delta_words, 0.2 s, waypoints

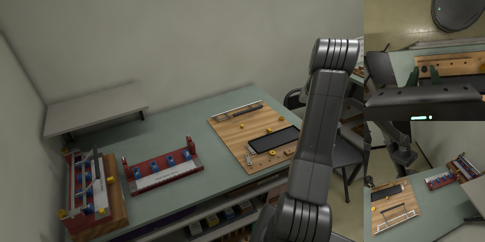R 527 795 774, 0 100 0, -93 0 -36, 28. Base. Camera 851, -6 63 77, 99 10 0

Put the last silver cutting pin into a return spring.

R right 0 tipaway 0 close 28 B500500500
